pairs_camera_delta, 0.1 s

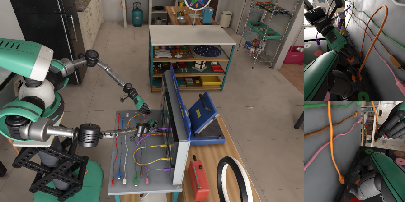R 43 197 1385, 74 43 52, -18 -62 76, 9, tips 15 30 124, 15 63 125, 6 44 72, -10 40 64, -21 39 58. L -26 76 1464, 76 48 44, -7 -62 78, 2, tips 15 -34 124, 16 -58 126, 7 -45 63, -10 -43 56, -22 -42 51. Base. Camera 1840, 2 -78 -62

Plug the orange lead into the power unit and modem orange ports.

R: position x=+1 y=-1 z=-1 rotation rx=+0.0 ry=+0.0 rz=+0.0 grip=+2 thumb thumb_x=+0 thumb_y=-2 thumb_z=+0 index index_x=+0 index_y=+2 index_z=+0 middle middle_x=+0 middle_y=-1 middle_z=+1 ring ring_x=+0 ring_y=+0 ring_z=+1 little little_x=+1 little_y=+0 little_z=+1 | L: position x=+0 y=+0 z=+0 grip=-2 thumb thumb_x=+1 thumb_y=-10 thumb_z=-3 index index_x=+2 index_y=+10 index_z=-3 middle middle_x=+0 middle_y=+0 middle_z=+0 ring ring_x=+0 ring_y=+1 ring_z=-1 little little_x=+0 little_y=+0 little_z=+0 | base forward=+0 left=+0 turn_left=+0.0
